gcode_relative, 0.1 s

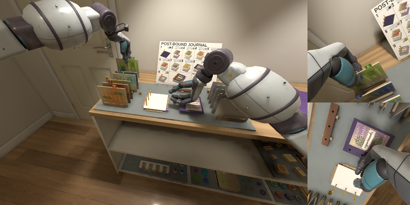R 774 7 87, 20 88 -43, -2 -43 -90, 13, tips 22 42 153, 30 75 154, 6 75 155. L 956 319 191, 5 -1 -100, -100 0 -5, 0, tips 22 -48 153, 30 -66 155, 6 -68 154. Base. Camera 265 16 415, 78 15 -61, 18 -98 0

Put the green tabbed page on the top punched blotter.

T1 G91 G1 X3.9 Y-15.9 Z11.0 A-2.7 B-2.0 C2.8 S12.5
T2 G91 G1 X-2.1 Y-3.2 Z21.8 A0.8 B0.8 C-0.7 S0.0
